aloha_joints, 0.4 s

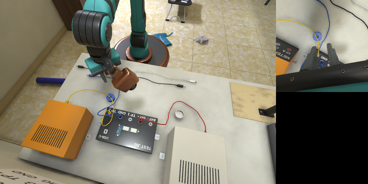R joints -3 6 93 -1 82 -42, 714 34 160, -3 -3 -100, -72 69 0, 26. Camera 998 235 607, -48 -13 -87, -25 97 -1
[-0.060, 0.107, 1.619, -0.024, 1.440, -0.740, 0.24]

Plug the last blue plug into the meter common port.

[0.003, 0.012, 1.748, 0.047, 1.232, -0.304, 0.24]
